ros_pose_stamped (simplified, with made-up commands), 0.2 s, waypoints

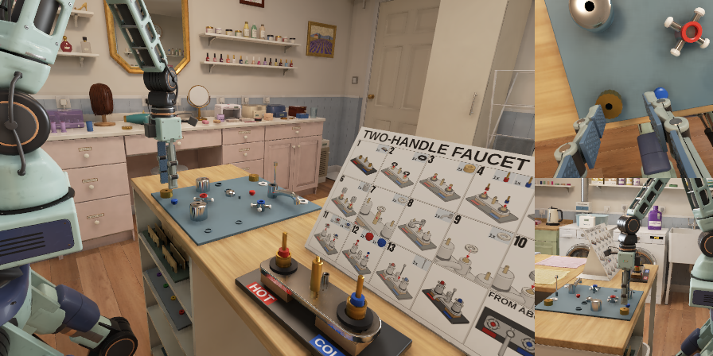R 344 176 70, 0 0 -100, 9 -100 0, 49. Base. Camera 90 -685 362, 55 77 -31, 82 -57 3
pose: {position: {x: 0.3443, y: 0.1764, z: 0.0703}, orientation: {x: 0.999, y: 0.044, z: 0.002, w: 0.002}}
gripper: {position: 0.0486}
base: {forward: 0.0000, left: 0.0000, turn_left: 0.000}

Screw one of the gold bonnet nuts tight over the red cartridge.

pose: {position: {x: 0.3424, y: 0.1959, z: 0.0603}, orientation: {x: 0.999, y: 0.044, z: 0.000, w: 0.002}}
base: {forward: 0.0000, left: 0.0003, turn_left: 0.000}
